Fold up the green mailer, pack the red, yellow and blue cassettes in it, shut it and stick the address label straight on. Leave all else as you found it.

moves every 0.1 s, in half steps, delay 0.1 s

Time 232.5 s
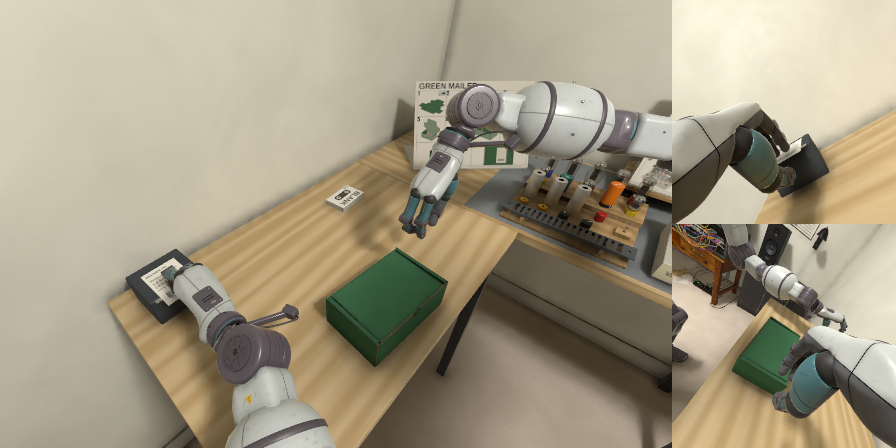C539 R544617389500600499427500432031t521532653i529584655m506584654e671571394 L420633354444570545554572457027t522466653i530417654m506418654e510630212

L491500508t500497500i500504500m500505500
L497500503t500496500i500504500m500505500
Li500504500m500505500
Lt499496500i500504500m500505500
Lt499496500i500504500m500505500
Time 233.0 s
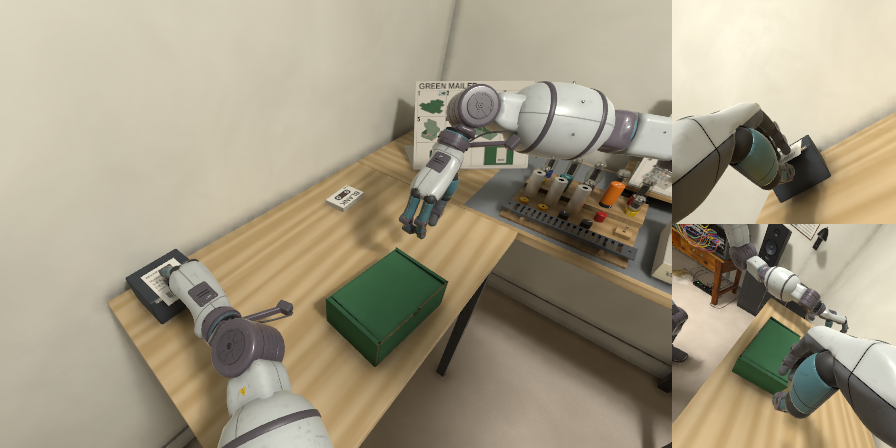C539 R544617388500600499427499432031t521532653i529584655m506584654e671571394 L418633356444570545554572457016t522460653i530424654m506425654e509629215

Lt500496500i500504500m500505500
Lt500496500i500504500m500505500
Lt500496500i500504500m500505500
Lt500500499i500504500m500500499
Lt500500499i500505500m500499499
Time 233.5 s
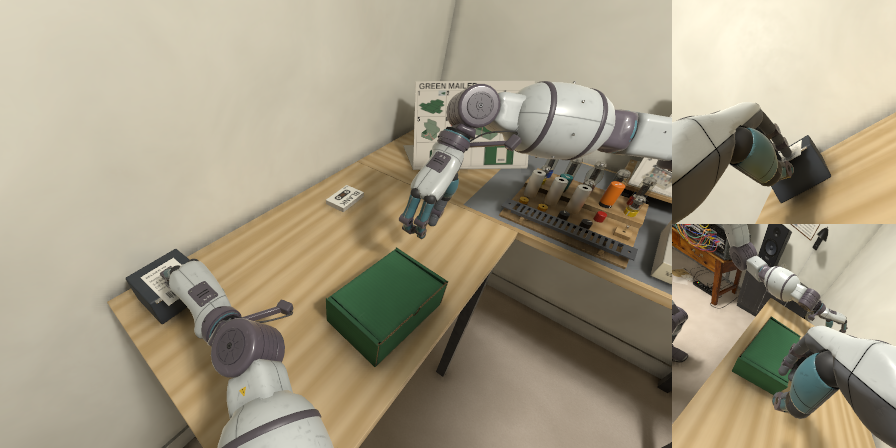C539 R544616388500600499427499432031t521532653i529584655m506584654e671571394 L418633356444569545554572457006t521457654i530430654m506430655e509629215

Li500505500
Li500500499m500501500
Lt500495499i500502498m500502499
Lt501494499
hold
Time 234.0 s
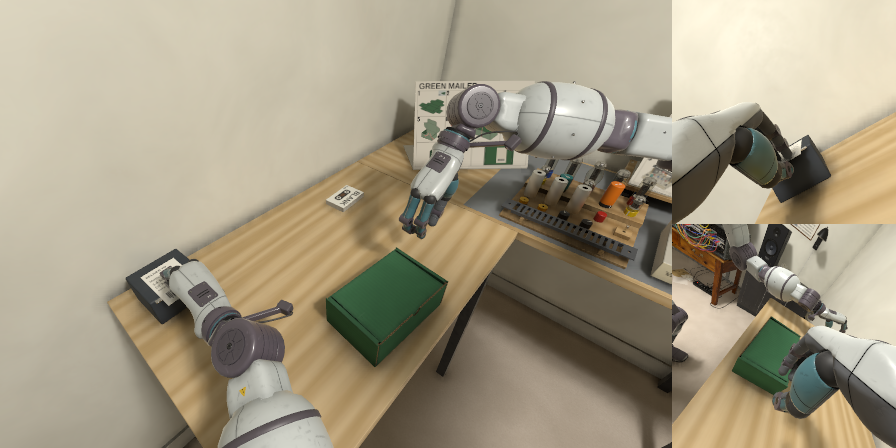C539 R544617388500600499427499432031t521532653i529584655m506584654e671571394 L418633356444569545554572457005t521457653i530433654m506430654e509629215

Li500502500
hold
Lt500496499
hold
hold
L499498501i500502499m500502500
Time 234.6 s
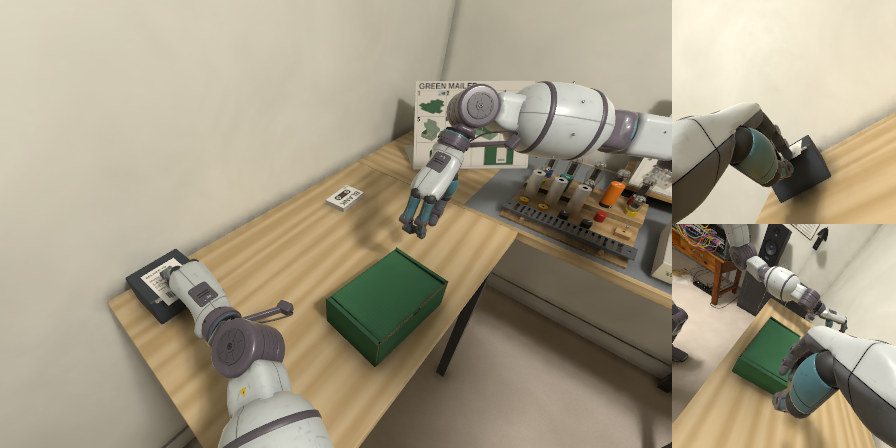C539 R544617388500600499427499432031t521532653i529584655m506584654e671571394 L418633356444569545554572457003t521455653i530433654m506430654e509629215

L499494501
L500494500
Lt501495499
Lt501494498i500503499m500502499
Li500504499
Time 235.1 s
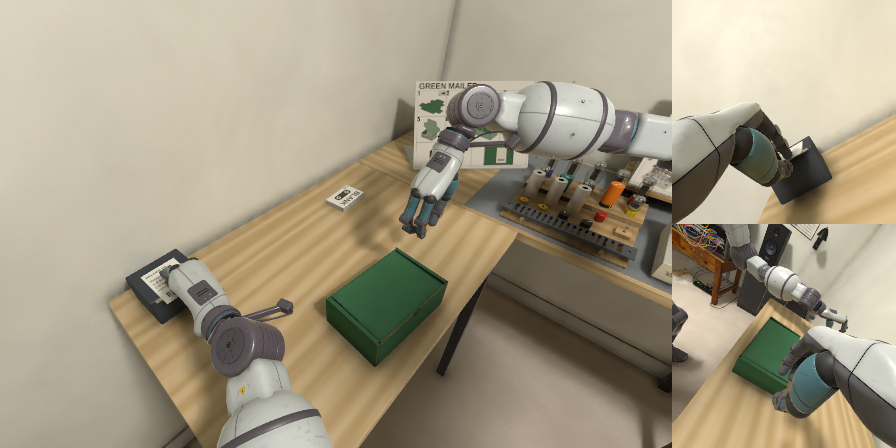C539 R544617389500600499427499432031t521532653i529584655m506584654e671571394 L418632356444569545554572457002t521454653i530433654m505431654e509629215

Lt501493498i500505498
hold
L499500501m501503499
L496486504t501492498i499505498
L490468507t501491497i499506498
L487456510t501491497m500502499e469478505
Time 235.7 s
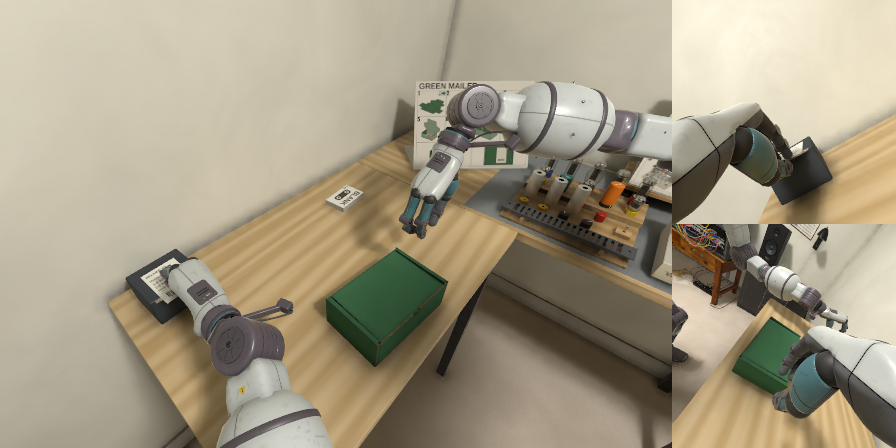C539 R544617388500600499427499432031t521532653i529584655m506584654e671571394 L418631356444569545554572457000t521453652i530434653m506433653e508629215

L487456510t501491497i500507497m500502499
L489446508i500508497m500503499
L491438506
L499430501
L510434493e472478491
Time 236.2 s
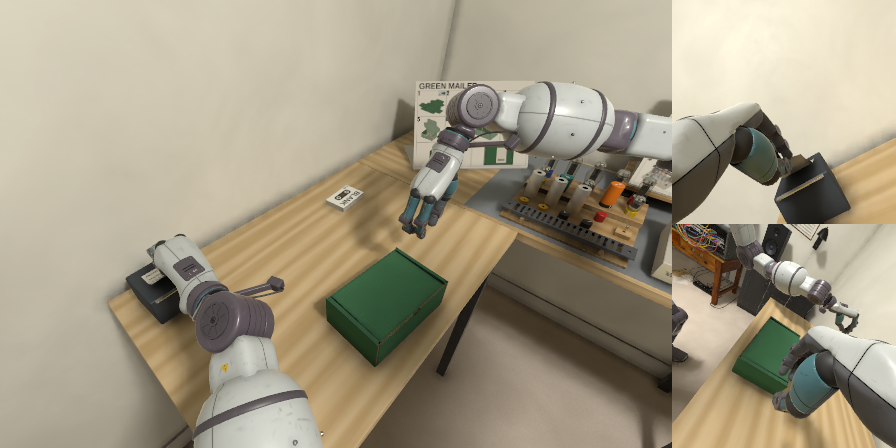C539 R544617389500600499427499432031t521532653i529584655m506584654e671571394 L415618358444569545554572457000t521451652i530435653m506433653e501623217

L535436482e483488477
L561442471e500502466
L588468478501502501500e523522469
L600490491504504504500e541534479
L609506502504504504500e552540488
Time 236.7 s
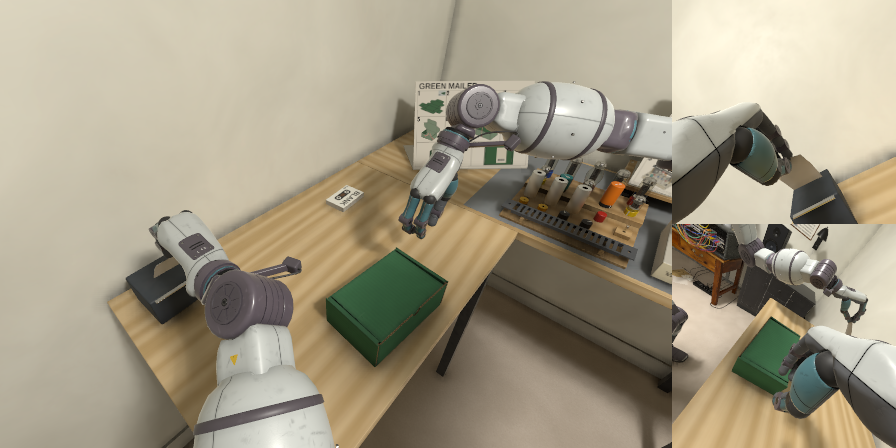C539 R544617388500600499427499432031t521532653i529584655m506584654e671571394 L426603354444569546554572457000t521451652i530435653m506433653e499622211

L609508505504504504500e557540492
L610510504504504504500e558540493
L609512502504504504500e561538493
L607508504504504504500e562534495
L607508504504504504500e564532496
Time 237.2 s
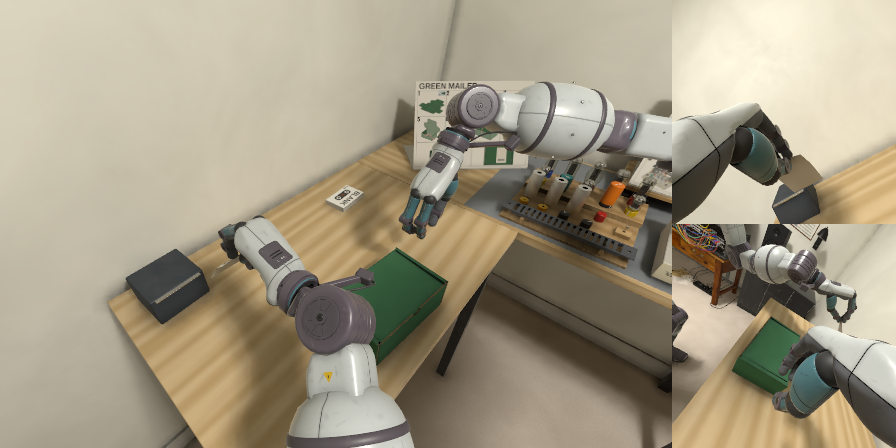C539 R544617389500600499427499432031t521532653i529584655m506584654e671571394 L455605355443565551549576458000t521451652i530435653m506433653e514632208

L607510504504504504500e564532496
L607510504504504504500e564532496
L607508504504504504500e568528498
L607508504504504504500e568526498
L607508504504504504500e568522498
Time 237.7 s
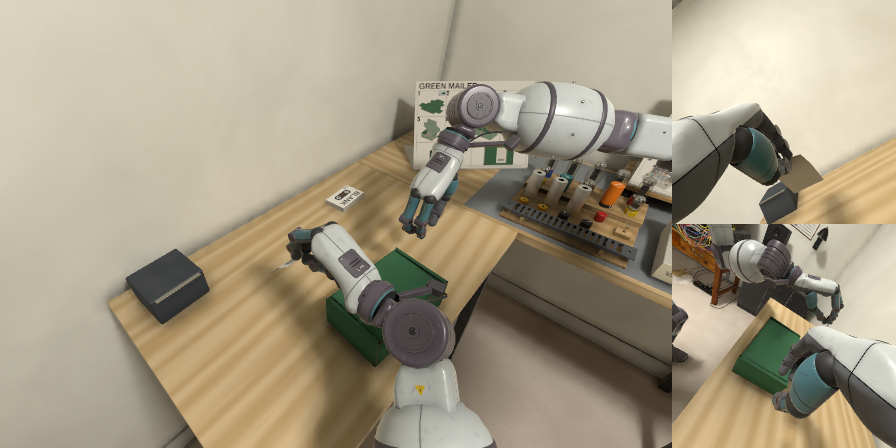C539 R544617389500600499427499432031t521532653i529584655m506584654e671571394 L484607356443561555544580459000t521451652i530435653m506433653e531640207

L607510504503504506500e569522496
L609508505504504504500e547514496
L609510505504504504500e521506493
L602508504504506504500e524506496
L593508504503504503500e540510497
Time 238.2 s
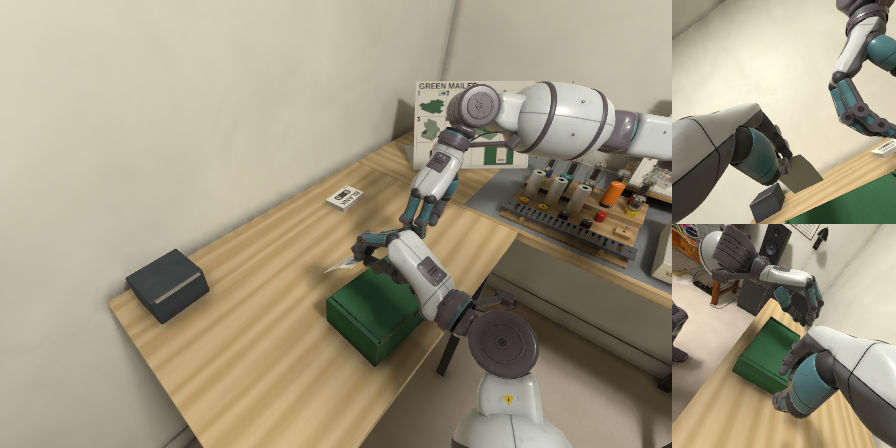C539 R544617389500600499427499432031t521532653i529584655m506584654e671571394 L512609357442556560539583461000t521451652i530435653m506433653e544645206

L574508503503504503500
L551504503
L524504502
hold
hold
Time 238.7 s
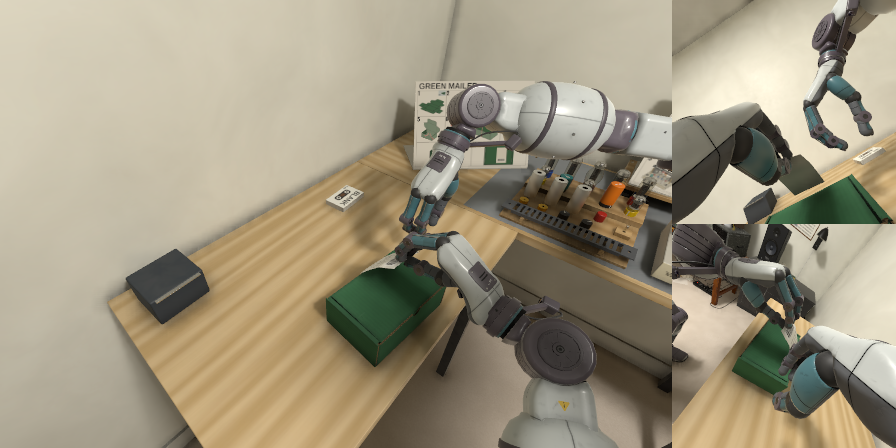C539 R544617389500600499427499432031t521532653i529584655m506584654e671571394 L529610357442553562536585461000t521451652i530435653m506433653e553647206

hold
L500500500
L504506501501500499500
L510520504503496497500
R490504490 L513532504503494497500
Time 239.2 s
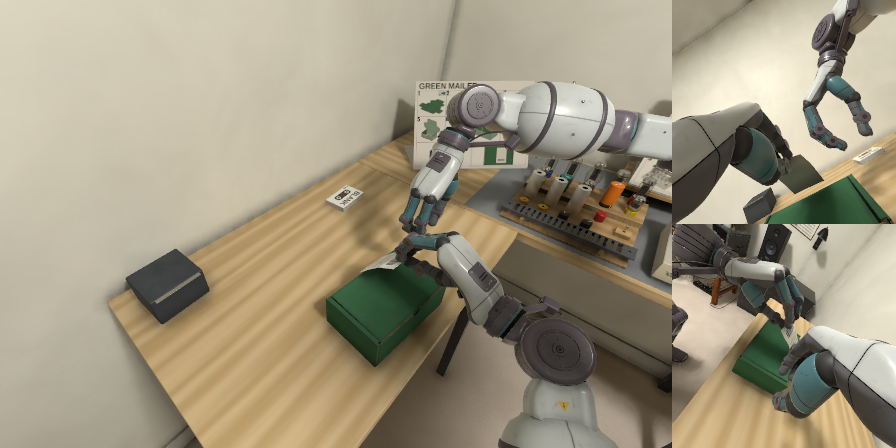C539 R544617389500600499427499432031t521532653i529584655m506584654e671571394 L529611357443553562537585462000t521451652i530435653m506433653e553647206

R471508473 L514532497
R448514453 L513530490501498499500
R431520439 L510530485e506500477
R424524432 L510532485
R424522432 L511532486
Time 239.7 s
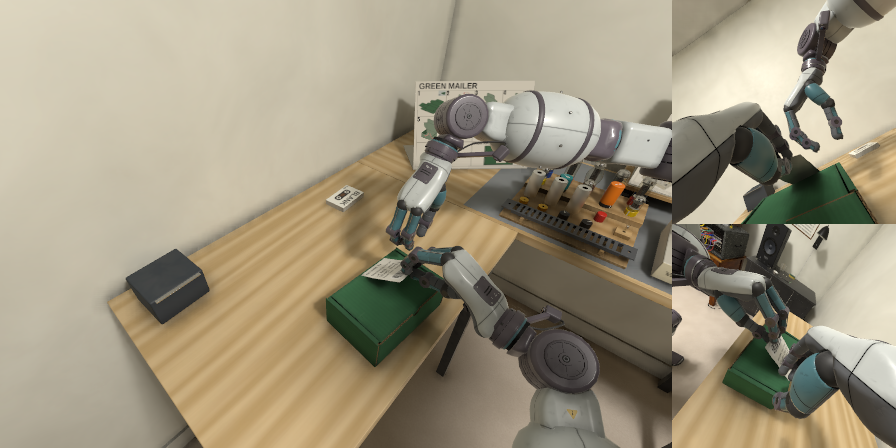C539 R534619380500600499427500432031t521532653i529584655m506584654e662576394 L533619356442553562539585464000t521451652i530435653m506433653e559647203

R435524440e439526492 L513532490
R454528459 L510528493
R473532476 L506520494
R490534490 L503512497
R499528499
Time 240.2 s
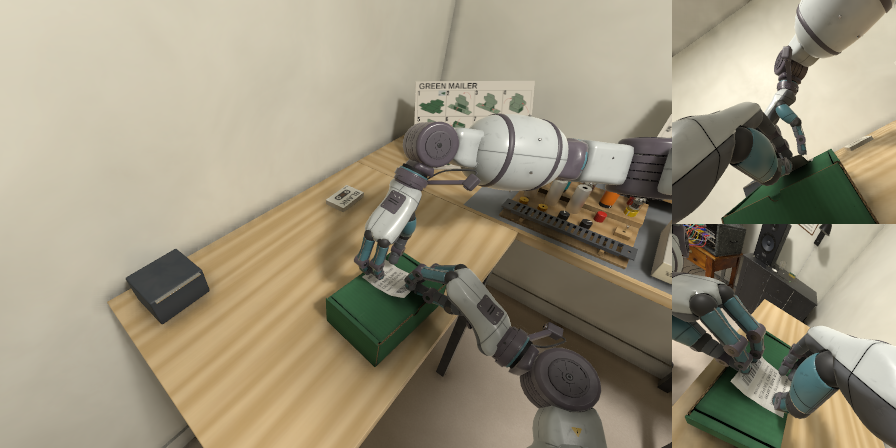C539 R520626367501600500427500432031t521532653i529584655m506584654e648583392 L535626353442553562539585464000t521451652i530435653m506433653e560647198

R501520501 Lt502492498i499508497
R500514500
hold
hold
Lm500504498
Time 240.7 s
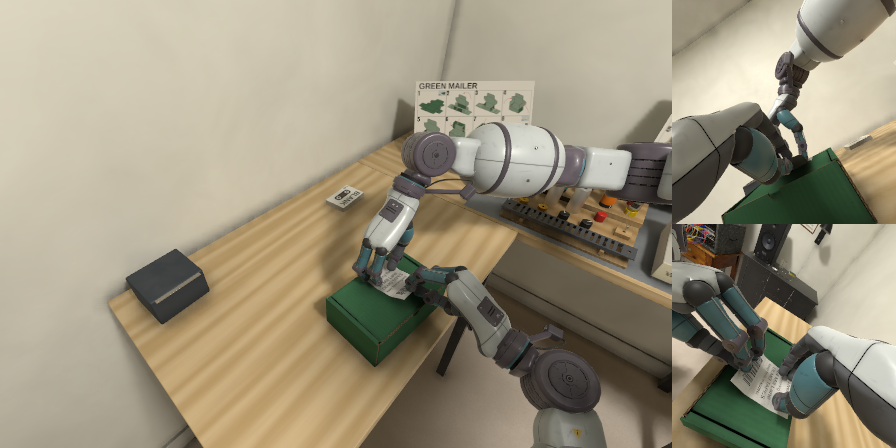C539 R519630366500600500427500432031t521532653i529583654m506584654e648584391 L535626353442553562539585464000t521451652i529435653m506433653e560647198

Ri501500500
hold
hold
Rt499501501i500501501 L499498501
hold
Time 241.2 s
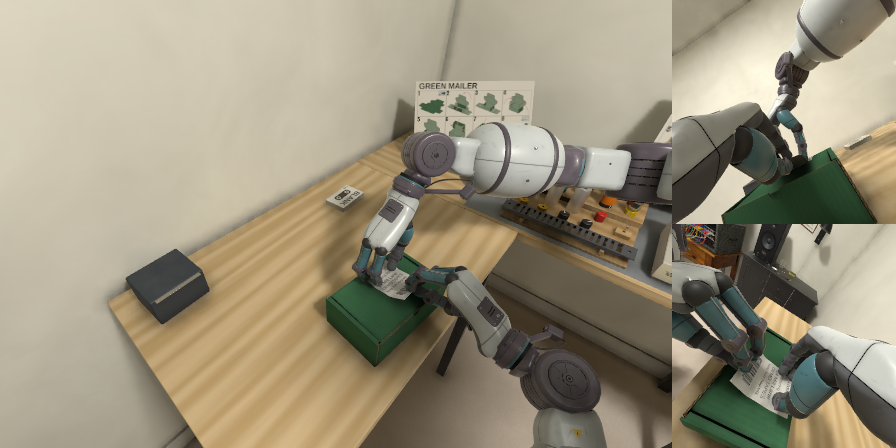C539 R519630367500600500427500432032t522532653i530583654m506584654e648584391 L535626353442553562539585464000t521451652i529436653m506434653e560647198

L499498501
Rt499501500
hold
Lt502493498i500507498m500503499
Lt501497499i500503499m500501499
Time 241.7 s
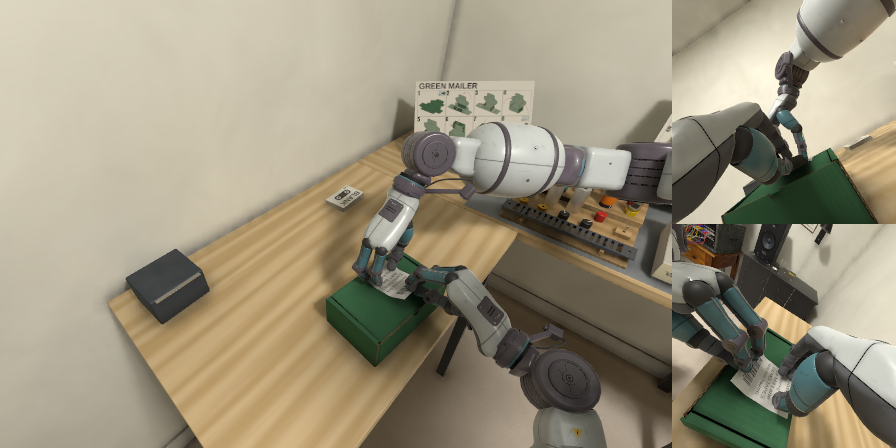C539 R519630367500600500427500432031t522532654i530583655m506584654e648584391 L535626353442553562539585464000t521451652i529436653m506434653e560647198

Rt499501499 L499498501t500501500i500499500m500499500
hold
Lt500501500i500499500m500499500
Ri501502500 Lt500501500i500498500m500498500
Lt500502500i500497500m500497500
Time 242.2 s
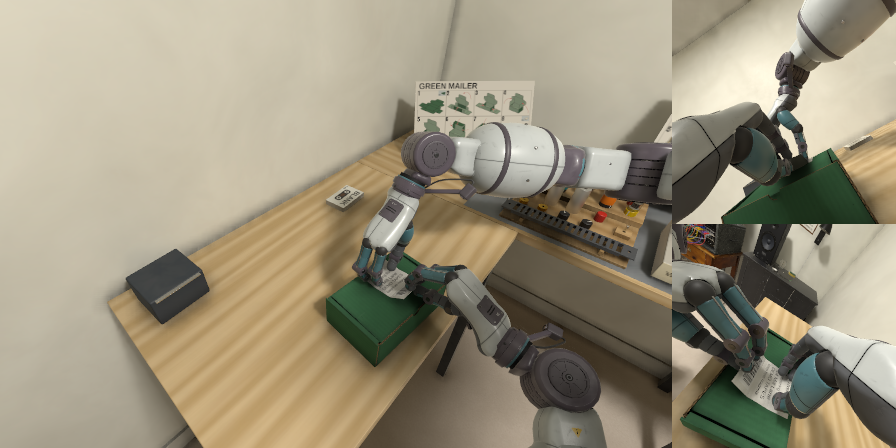C539 R519630367500600499427500432031t522532653i530583655m506584654e648585391 L535626353442553562539585464000t521454653i529435654m506433653e560647199

L500500500t500507500i500492501m500492501
Lt500509500i500491501m500492501
Lt500509500
Lt500506500i500496500
Rt498501500 Lt500504500
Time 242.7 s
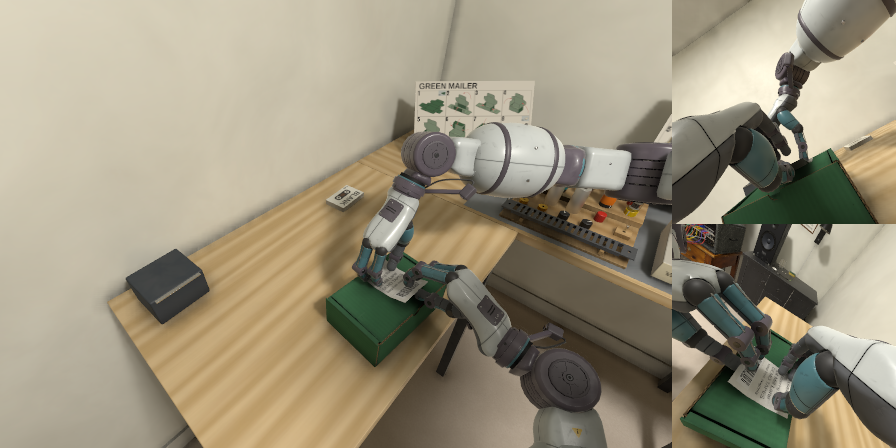C539 R519630367500600500427500432031t522532653i530584654m506584654e648584391 L535626353442553562539585464019t521464653i529425654m506424654e560647199

hold
Ri500501500 L500498500t500500501
hold
L500498500t500498500
Ri499501501 Lt500497500
